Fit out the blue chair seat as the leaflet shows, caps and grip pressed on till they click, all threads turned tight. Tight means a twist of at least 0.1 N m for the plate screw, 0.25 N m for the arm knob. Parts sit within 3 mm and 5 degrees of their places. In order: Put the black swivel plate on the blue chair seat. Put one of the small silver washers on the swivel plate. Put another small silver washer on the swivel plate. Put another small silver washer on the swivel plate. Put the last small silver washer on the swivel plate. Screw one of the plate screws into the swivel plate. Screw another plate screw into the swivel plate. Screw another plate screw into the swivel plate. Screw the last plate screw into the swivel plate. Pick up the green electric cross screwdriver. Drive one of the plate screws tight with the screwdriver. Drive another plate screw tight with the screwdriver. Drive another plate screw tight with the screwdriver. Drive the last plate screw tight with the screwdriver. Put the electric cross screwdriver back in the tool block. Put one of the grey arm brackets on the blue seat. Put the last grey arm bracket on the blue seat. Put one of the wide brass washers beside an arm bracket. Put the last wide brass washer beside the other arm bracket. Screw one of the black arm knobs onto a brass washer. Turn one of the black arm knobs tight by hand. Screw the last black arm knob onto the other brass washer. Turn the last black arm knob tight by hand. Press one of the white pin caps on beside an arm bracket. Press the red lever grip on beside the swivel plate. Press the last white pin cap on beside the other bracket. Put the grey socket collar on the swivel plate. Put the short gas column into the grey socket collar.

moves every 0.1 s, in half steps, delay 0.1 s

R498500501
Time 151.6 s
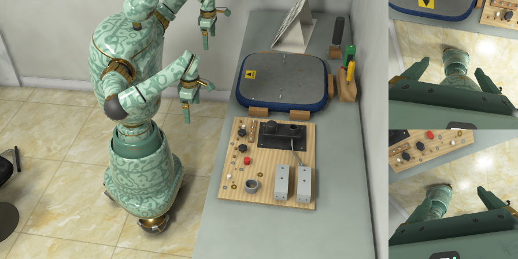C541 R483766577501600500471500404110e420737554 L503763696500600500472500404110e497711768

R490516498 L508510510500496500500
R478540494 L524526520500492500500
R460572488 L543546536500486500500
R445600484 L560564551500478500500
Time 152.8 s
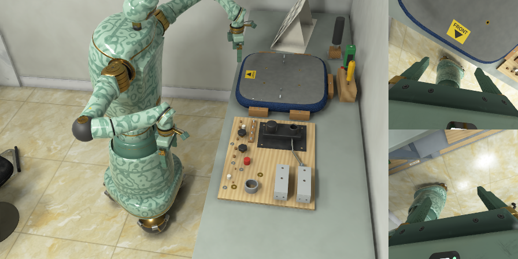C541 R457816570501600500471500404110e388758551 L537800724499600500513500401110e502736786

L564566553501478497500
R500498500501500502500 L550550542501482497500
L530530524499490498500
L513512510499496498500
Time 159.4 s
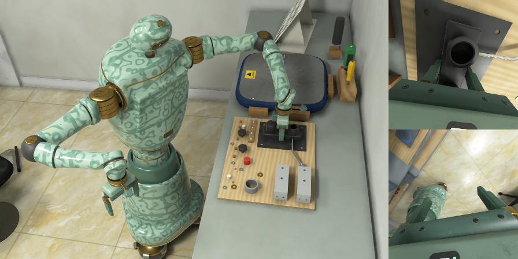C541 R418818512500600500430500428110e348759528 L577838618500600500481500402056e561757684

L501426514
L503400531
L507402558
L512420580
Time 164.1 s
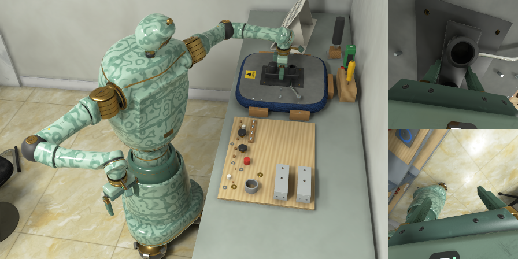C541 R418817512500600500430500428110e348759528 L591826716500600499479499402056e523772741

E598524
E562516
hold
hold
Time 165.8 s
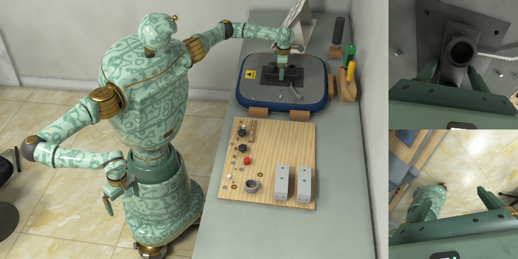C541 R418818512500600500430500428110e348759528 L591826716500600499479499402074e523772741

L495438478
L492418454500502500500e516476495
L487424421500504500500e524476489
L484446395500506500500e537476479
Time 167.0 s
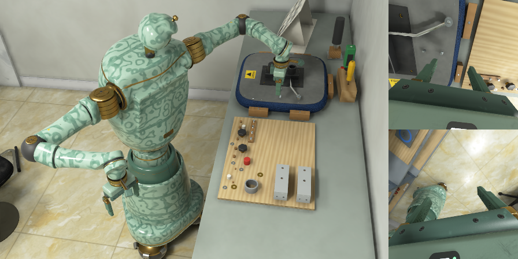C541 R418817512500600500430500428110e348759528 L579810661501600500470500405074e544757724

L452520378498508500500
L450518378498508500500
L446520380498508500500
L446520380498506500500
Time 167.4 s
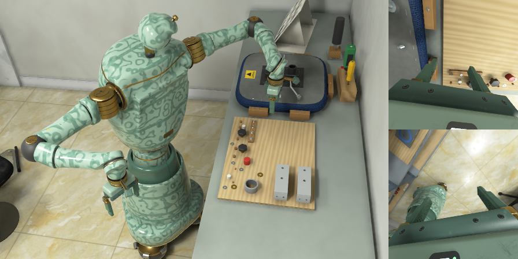C541 R418818512500600500430500428110e348759528 L569814635500600500465500406074e555752706

L442520382498506500500
L440520384498508500500
L436520386498508500500
L434520385498506500500
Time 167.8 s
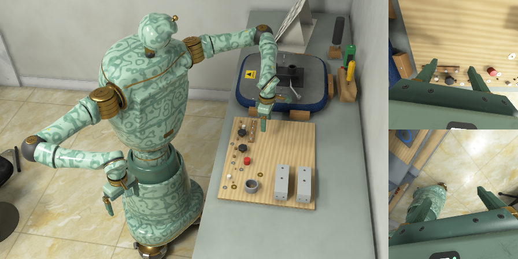C541 R418818512500600500430500428110e348759528 L555819608500600500459500409074e561750675

L430520387498506500500
L428520389498508500500
L428520391498508500500
L426520393498506500500
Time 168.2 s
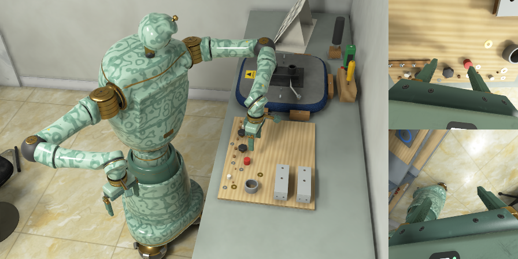C541 R418818512500600500430500428110e348759528 L543823587500600500455500411074e559751656

L422520395498506500500
L420520397498508500500
L420518399498508500500
L419518405498506500500
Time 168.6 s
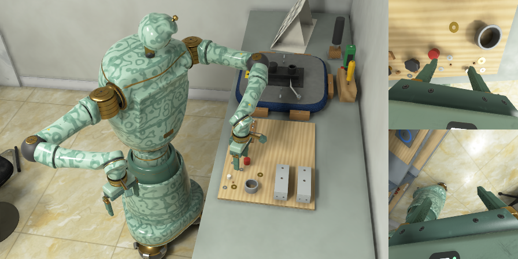C541 R418818512500600500430500428110e348759528 L527827565500600501451500413074e549754632

L429516419498504500500
L446512440498504500500
L469506465
hold
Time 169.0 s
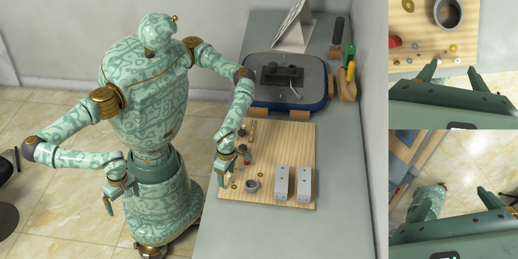C541 R418818512500600500430500428110e348759528 L512831548499600501448500415074e535759615

L500500498
hold
hold
L500498500
hold
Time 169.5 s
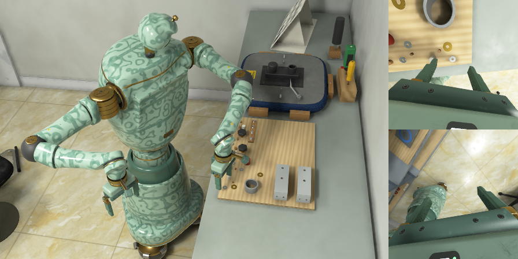C541 R418818512500600500430500428110e348759528 L510831547500600500447500415074e533759614

L502500502
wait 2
L500498500
hold
L500498500500500500460
L500498500500500500460
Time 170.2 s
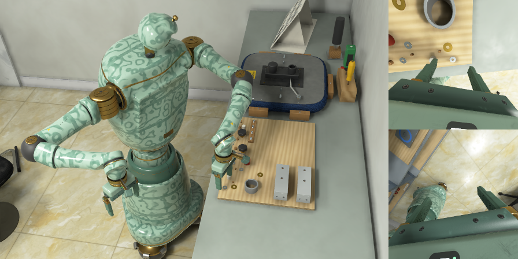C541 R418818512500600500430500428110e348759528 L511831547500600500447500415074e533759614

L498498502500500500460
L498500502500500500490
L500508502
L504532500
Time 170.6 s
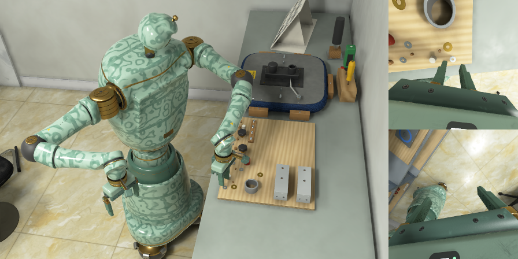C541 R418818512500600500430500428110e348759528 L511831547500600500447500415031e533759614

L504548500
L502542502
L502524502
L500510502
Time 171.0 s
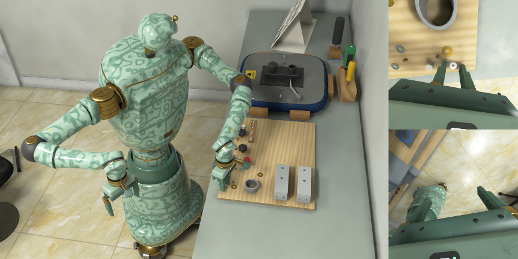C541 R418818512500600500430500428110e348759528 L511839547500600500447500415031e532764614

L500502500
hold
hold
L500502500500500500486
hold
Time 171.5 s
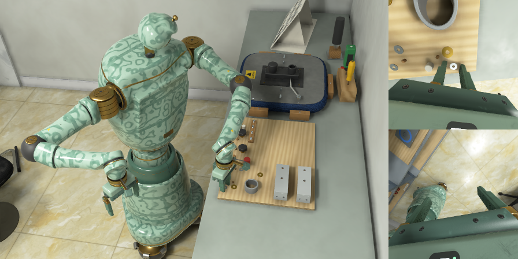C541 R418818512500600500430500428110e348759528 L511840547500600500447500415028e532765613

L498500500500500500497
L500500500
hold
L500500500498500500496
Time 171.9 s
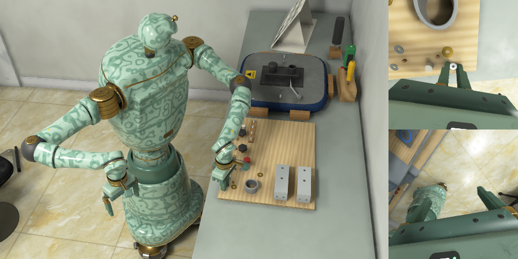C541 R418818512500600500430500428110e348759528 L511840547500600501447501415017e532765613

L500500500498500500508
hold
hold
hold
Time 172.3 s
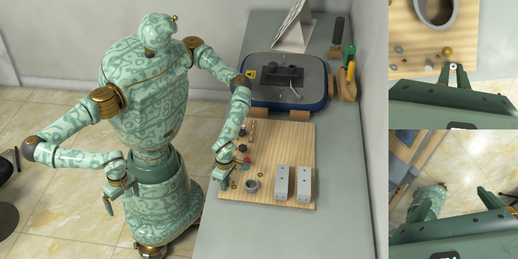C541 R418818512500600500430500428110e348759528 L511840547500600500447500415017e532765613

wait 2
L500496502
L500480502
L500458500
L498444500e502458498
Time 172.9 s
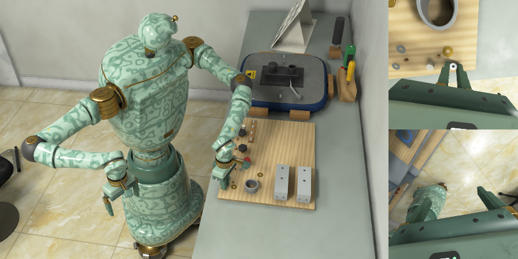C541 R418818512500600500430500428110e348759528 L511836547500600500447500415018e533763614

L498444502
L498464502
hold
hold
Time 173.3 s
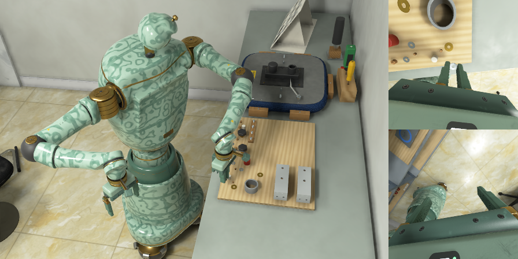C541 R418818512500600500430500428110e348759528 L511828547500600500447500415018e533757614

L500500500
B500501500
B496507501
B489519502
B483530502
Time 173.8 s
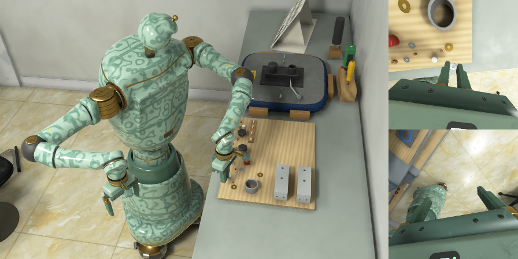C541 R419818512500600501430501428110e349759529 L512829547500600500447500415018e534757615

B481535503
B482532503
B486524502
hold
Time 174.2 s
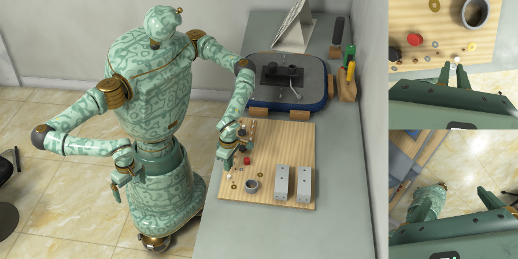C541 R424817528500600500431500428110e353759543 L517828564500600500448500415018e538757631

hold
hold
hold
L500498504500500500500
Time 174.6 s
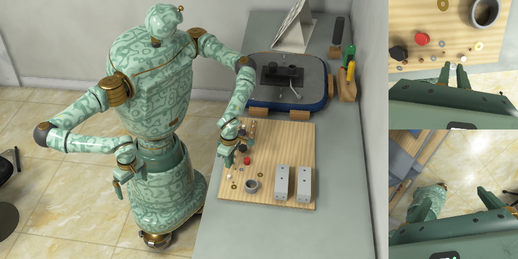C541 R424818530500600500431500428110e354759546 L517829566500600500448500415018e538757634

L500498502
hold
hold
hold
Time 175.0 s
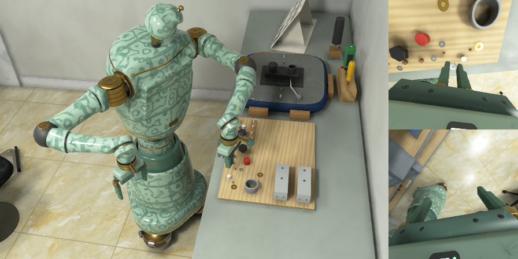C541 R424818530500600500431500428110e354759546 L517828566500600500448500414018e538757634

L509476514
L523456531
L543452562
L562460591
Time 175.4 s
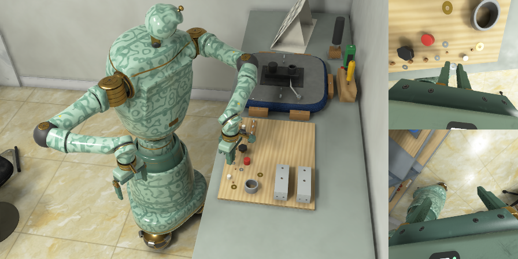C541 R424818530500600500431500428110e354759546 L519824569500600500448500415018e541754637

L573470608
L573480614
L571484617
L566482619
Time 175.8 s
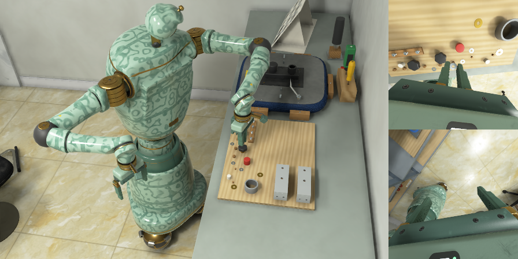C541 R424818531500600500431500428110e354759546 L533817590500600499448499415018e557747657

L564482621
L560484621
L558484625
L556484627
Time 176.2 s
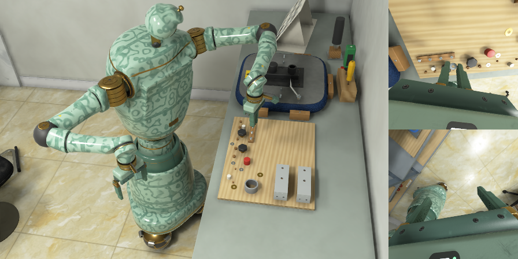C541 R424818531500600500431500428110e354759546 L547814614500600499448499415018e565746684

L552484629502500498500
L548484628
L546484630
L542484630
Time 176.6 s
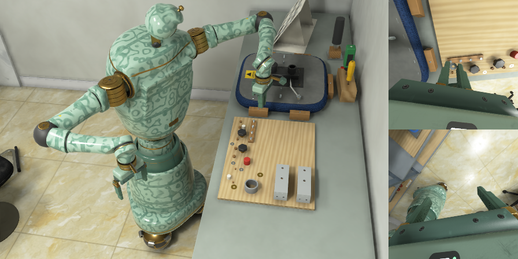C541 R424818531500600500431500428110e354759546 L558810641500600499448499415018e563747713

L538484632
L536484634
L532484634
L528484635
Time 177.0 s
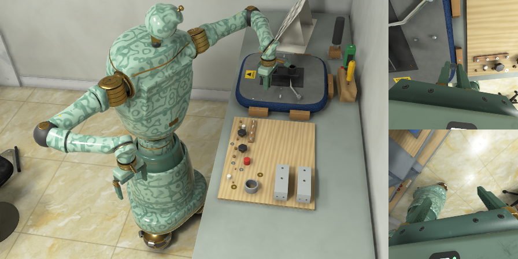C541 R424818531500600500431500428110e354759546 L566807668500600499448499415018e552754739

L524484637
L522486637e421546560
L518490637504498500500e424546550
L514498637
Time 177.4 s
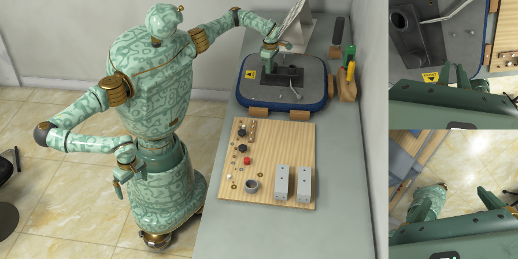C541 R424817531500600500431500428110e354759546 L572803699500600498448499415018e530767759

L509510639
L508526635e422520534
L504554618e433524523
L504576594e445548509
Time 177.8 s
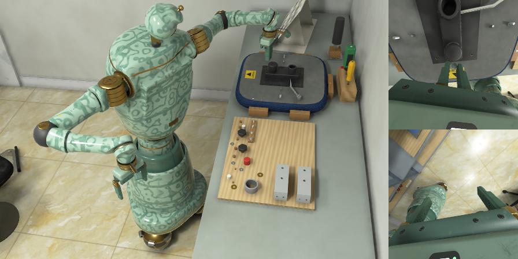C541 R424818531500600500431500428110e354759546 L574805723500600499448499414018e518771765

L501580556e466552498
L501566524e480546493
L500538506
hold
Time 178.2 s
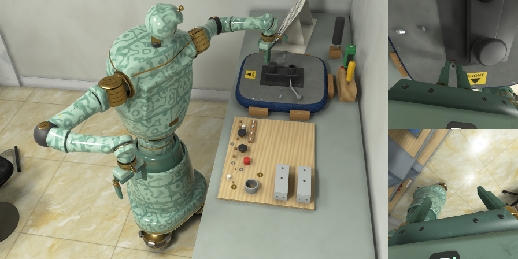C541 R424817531500600500431500428110e354759546 L575821736500600499448500414018e510782765

hold
hold
L498514500
L496526498
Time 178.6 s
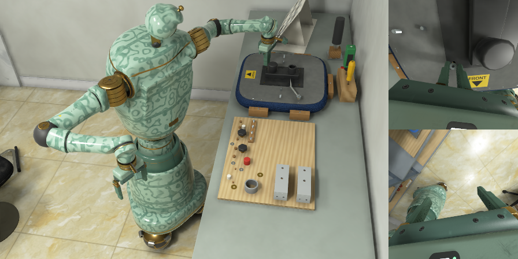C541 R424817531500600500431500428110e354759546 L575822736500600500448500414018e510782765

L498526500
L500516500
L500508500
hold
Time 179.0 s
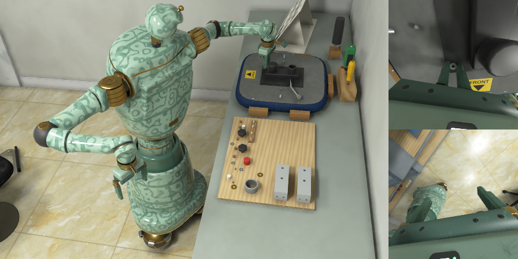C541 R424817531500600500431500428110e354759546 L574827736500600500448500414018e509784765

hold
L498500500502500500511
hold
hold
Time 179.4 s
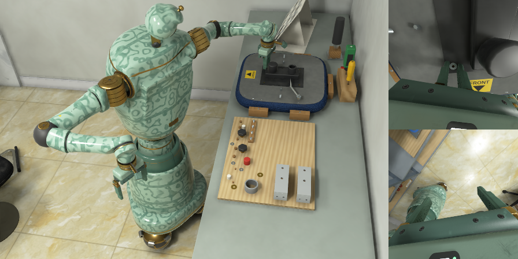C541 R424817531500600500431500428110e354759546 L574827736500600501448501414028e509784765

hold
L500488500
L500464500e504486504
L500434490500502500500e516464507
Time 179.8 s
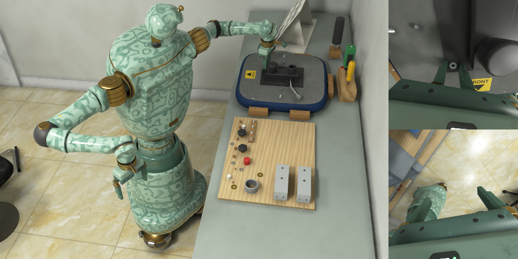C541 R424817531500600500431500428110e354759546 L574824736500600501448501414029e509782765

L501408472498506500500e528444507
L501406442500510500500e540434504
L498424410500516500500e559438491
L495450386500520502500e569454479
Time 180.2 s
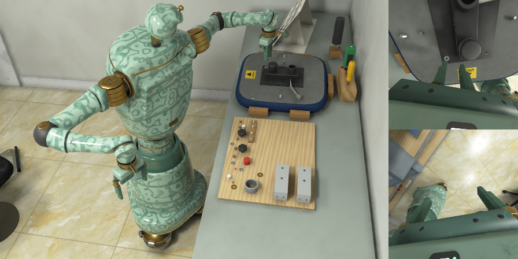C541 R424817531500600500431500428110e354759546 L574807727501600500444501417029e514773766

L492476375500522502500e574466469
L486496371500522500500e574472463
L480512373498522500500e570472457
L476520375498524500500e570474449
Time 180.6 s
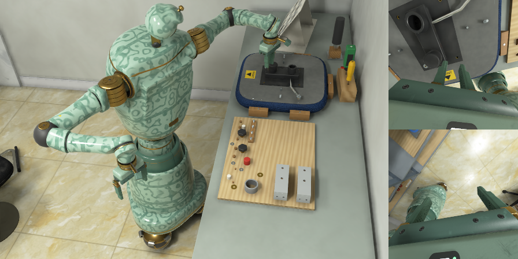C541 R424818531500600500431500428110e354759546 L572803702500600501432501427029e529765760

L472522375498524500500
L468524376498524500500
L462526378498524500500
L456528380498524500500
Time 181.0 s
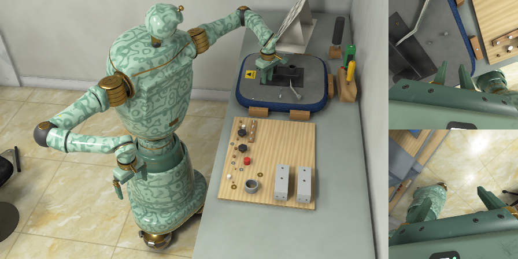C541 R424818531500600500431500428110e354759546 L566808676500600501420501440029e545758747

L450528381498524500500
L445526383498524500500e559474389
L441526385496524500500e550478384
L435526389496522500500
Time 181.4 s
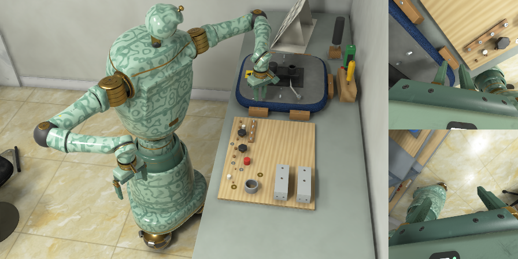C541 R424818531500600500431500428110e354759546 L555814651500600501411501454029e559753726

L431526391498522502500
L427524394498524502500
L423526396498524500500
L421528402498522500500
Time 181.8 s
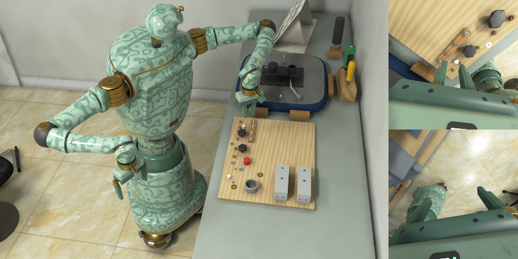C541 R424818531500600500431500428110e354759546 L540820629500600501405500470029e566751698

L420532408498520500500
L431538425498518500500
L454540450496512500500
L475534475496506500500
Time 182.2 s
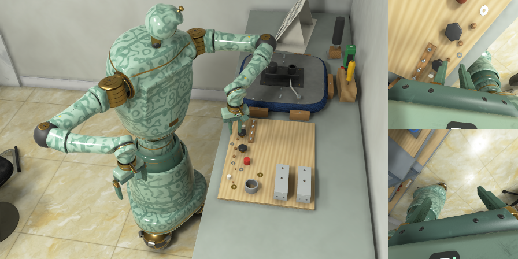C541 R424818530500600500431500428110e354759546 L524828611500600501401500484029e562756670

hold
L500504498
hold
hold
hold
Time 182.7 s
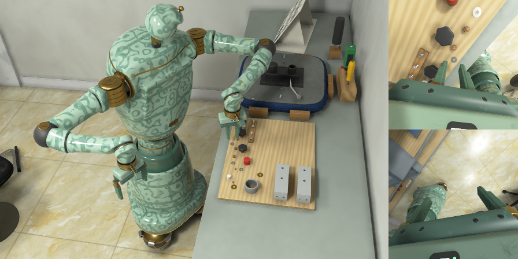C541 R424818531500600500431500428110e354759546 L523831610500600500401500484029e562757668

L498526500500500500503
L496550500
L496548500
L498530502
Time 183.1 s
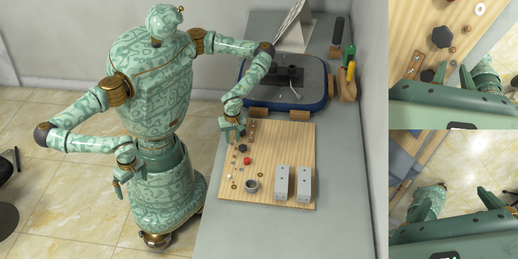C541 R424818531500600500431500428110e354759546 L522837610500600500401500485032e562761667

L500514502
hold
L500500500
hold
L500500500500500500485
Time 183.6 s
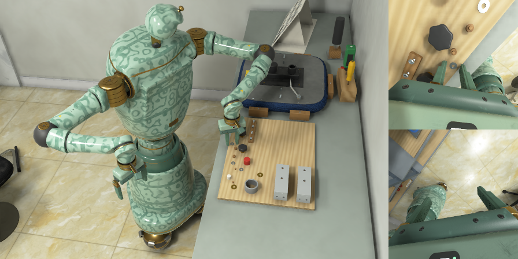C541 R424818531500600500431500428110e354759546 L522840610500600500401500484032e561764667

hold
hold
L500500502500500500497
hold
hold
L500500500500500500496
L500500500500500500509
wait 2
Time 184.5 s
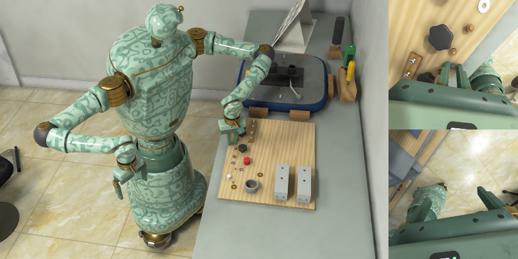C541 R424818531500600500431500428110e354759546 L522840610500600500401500485017e561764667

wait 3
L504478504
L512456511
L539442530
L566442551
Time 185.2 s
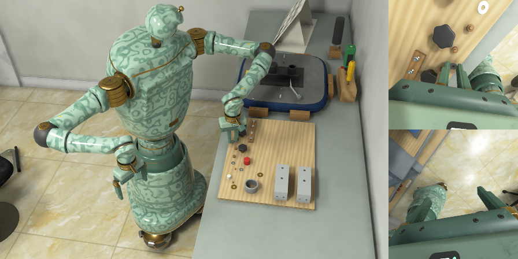C541 R424818531500600500431500428110e354759546 L523836611500600500401500485017e562761669

L583452572
L590464584
L590472594
L585478600
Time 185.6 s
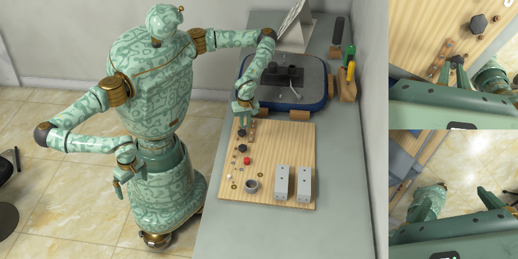C541 R424818531500600500431500428110e354759546 L542825627499600500401499484017e566754697

L577482608
L571484611502500498500
L561484617
L552484623
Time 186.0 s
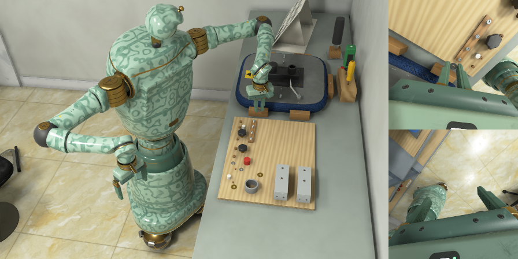C541 R424818531500600500431500428110e354759546 L558821649500600499401499485017e560756724

L542484626
L534484630
L526484631
L518486631
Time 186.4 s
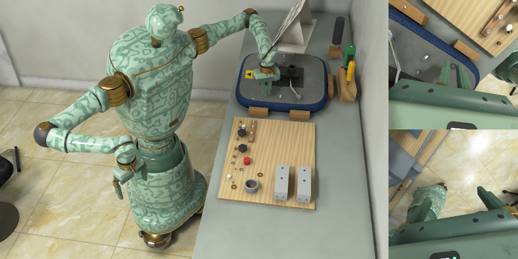C541 R424818531500600500431500428110e354759546 L566818672500600499401500485017e549758743

L508494631
L500506622e409522566
L498524586e436522539
L500538546
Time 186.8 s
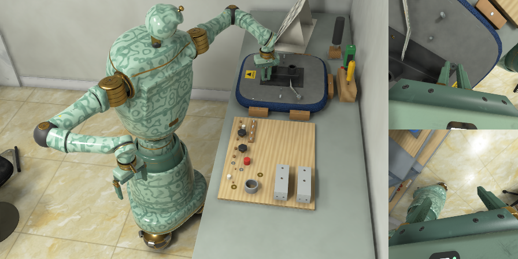C541 R424817531500600500431500428110e354759546 L568817700500600499401500485017e527763762

L501530516
L500512504502500498500
hold
hold
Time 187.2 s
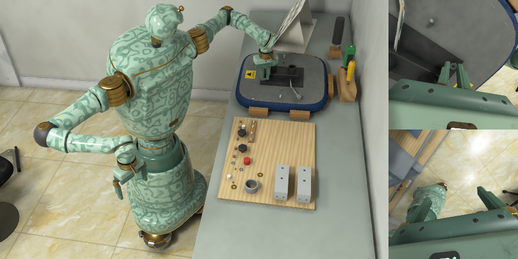C541 R424818531500600500431500428110e354759546 L568822703500600500401500485017e525764762

L500514502
L500526504500500502500
L498526504
L498518502
